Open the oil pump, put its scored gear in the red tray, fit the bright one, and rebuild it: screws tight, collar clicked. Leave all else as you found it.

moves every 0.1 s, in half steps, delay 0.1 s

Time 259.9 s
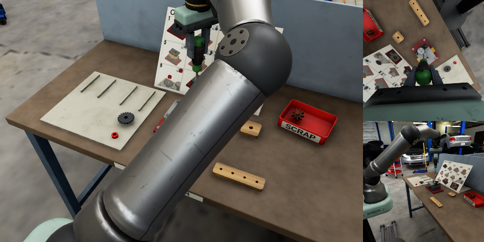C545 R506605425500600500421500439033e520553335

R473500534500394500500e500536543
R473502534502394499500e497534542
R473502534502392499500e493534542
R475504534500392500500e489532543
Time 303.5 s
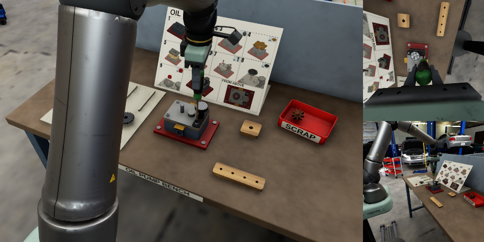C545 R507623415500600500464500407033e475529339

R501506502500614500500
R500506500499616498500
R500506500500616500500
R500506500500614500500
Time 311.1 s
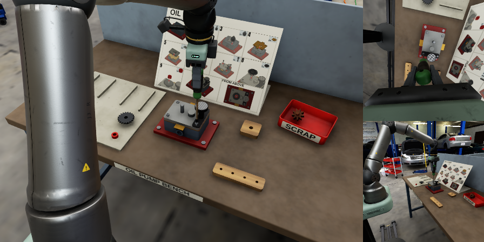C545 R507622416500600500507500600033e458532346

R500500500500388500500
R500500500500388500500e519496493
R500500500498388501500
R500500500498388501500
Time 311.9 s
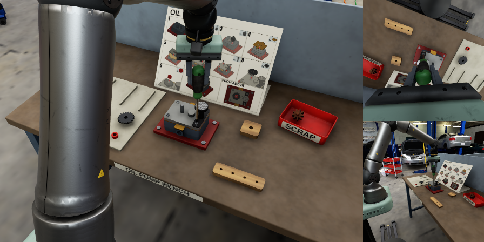C545 R507622416500600500400500493033e468530342

R499500498500388500500
R500500500500388500500
R501500502500388500500e513500495
R500500500500388500500
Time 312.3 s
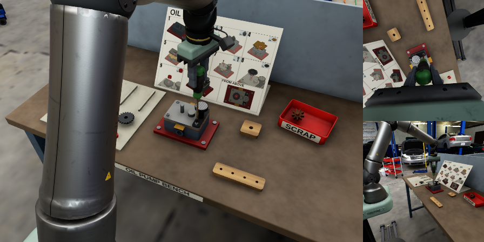C545 R507622416500600500440500420033e472529339

R498500501500388500500
R502500499500388500500
R500502500500396500500
R500508500500436500500
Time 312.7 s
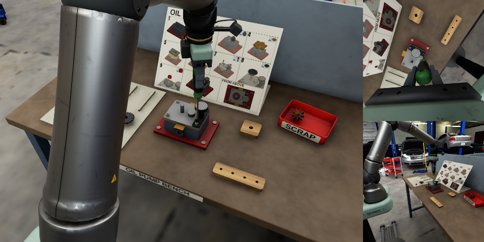C545 R507622416500600500521500402033e476529338

R500512500500478500500
R500508500
R500506500
hold
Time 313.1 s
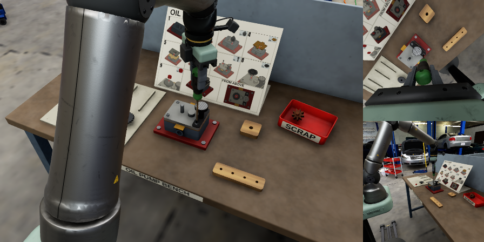C545 R507623416500600500539500408033e477530338

hold
R500506500500548500500
R500506500500596500500
R500506500500612500500
R500506500500614500500
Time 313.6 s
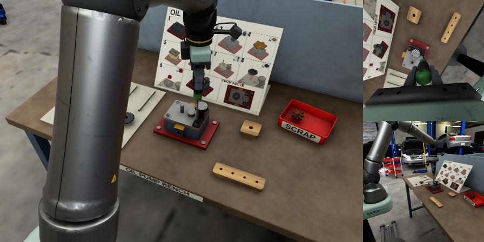C545 R507623416500600500495500400033e476529338

R500506500500616500500e475502512
R500506500500616500500
R500506500500614500500
R500506500500614500500
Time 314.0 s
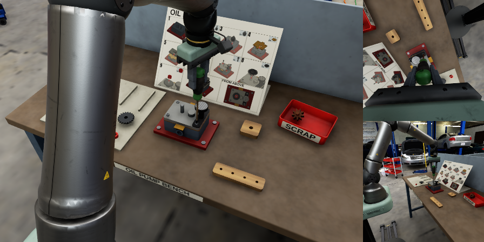C545 R507623415500600500421500439033e471530340

R501506502500614500500
R499506503500614500500
R501506502500616500500
R500506500500616500500
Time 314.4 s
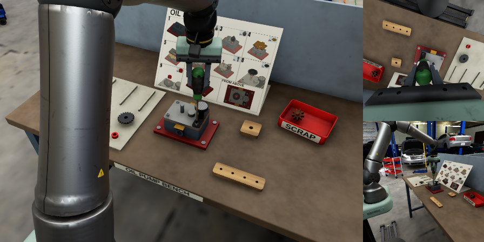C545 R507623416500600500402500519033e467530342

R500506500500614500500e471506514
R500506500499614498500
R499506503499614498500
R500506500500614500500
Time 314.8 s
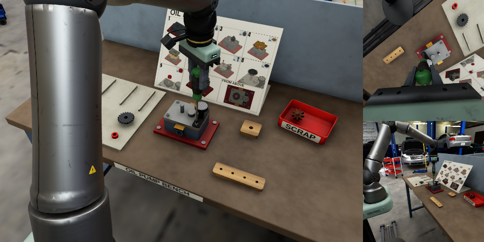C545 R507623416500600500450500587033e462531345

R500506500500616500500
R500506500499616498500
R501506502499614498500
R500506500500614500500
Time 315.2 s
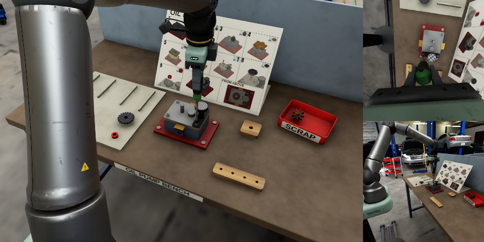C545 R507623416500600500533500594033e457533347

R500506500500614500500e463518521
R498504501499608498500
R499496503499568498500
R500490500500516500500
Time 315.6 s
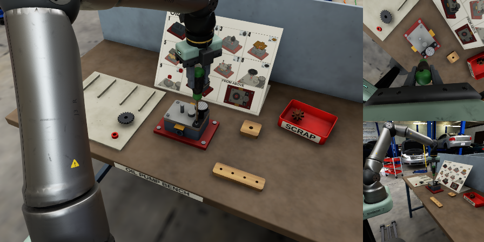C545 R507623416500600500590500543033e451536351

R500488500500458500500
R498494501500412500500
R500498500500392500500
R502500499500388500500
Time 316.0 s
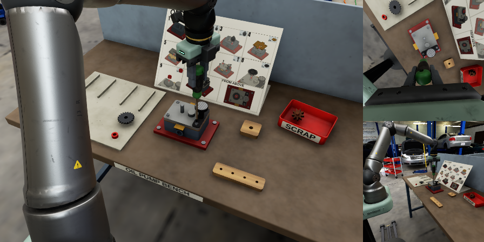C545 R507622416500600500565500576033e452535349

R500500500500388500500
R500500500500388500500
R500498500500388500500
R500500500500388500500
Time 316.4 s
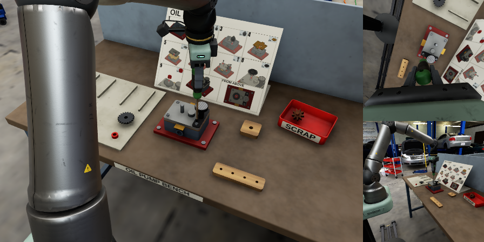C545 R507622416500600500486500599033e459532346

R500500500500388500500
R500500500500388500500e516496492
R500500500500388500500
R500500500499388498500
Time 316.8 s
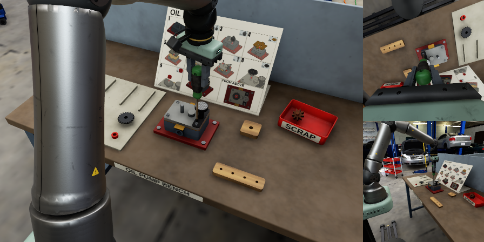C545 R507622416500600500410500545033e465530343

R502500499499388498500
R499500498500388500500
R500500500500390500500
R500500500500388500500
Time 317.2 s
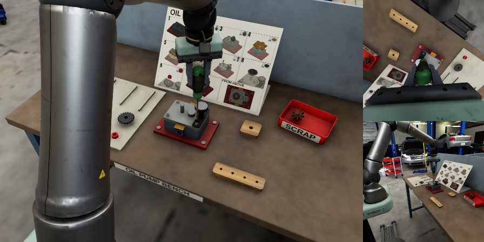C545 R507622416500600500408500462033e469530340

R500500500500388500500
R500500500500388500500
R500498500499388498500
R501498502500388500500e511500496
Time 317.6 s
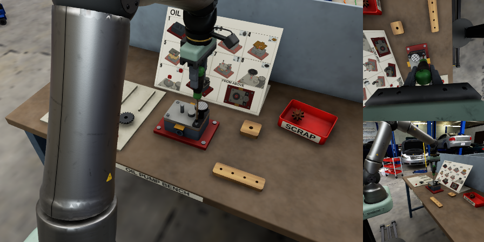C545 R507622416500600500458500409033e473529339

R500500500500388500500
R500502500500396500500
R500506500500436500500
R500512500500478500500
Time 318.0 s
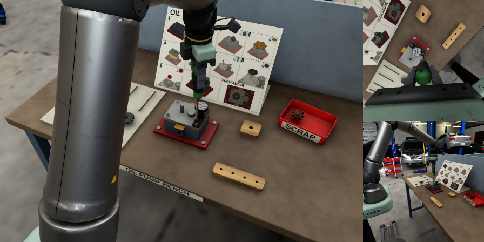C545 R507622416500600500535500406033e476529338

R500510500
hold
hold
R500506500500548500500
R500506500500596500500
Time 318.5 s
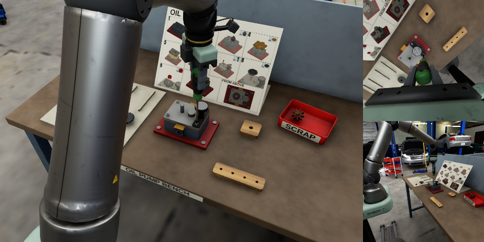C545 R507623416500600500539500408033e477530338

R500506500500612500500
R500506500500614500500
R500506500500614500500
R500506500500614500500
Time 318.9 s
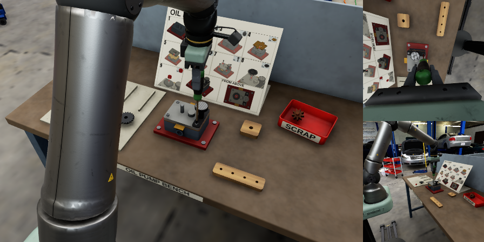C545 R507623416500600500463500407033e473530339

R500506500500616500500
R500506500500616500500e473502513
R500506500500614500500
R499506503499614498500
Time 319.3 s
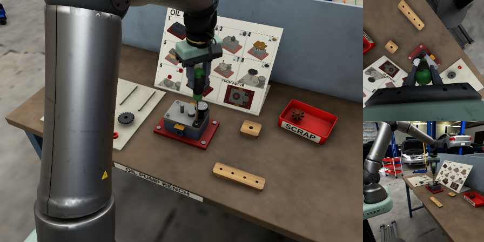C545 R507623415500600500406500467033e469530341

R501506502500616500500
R500506500500616500500
R500506500500614500500
R500506500500614500500
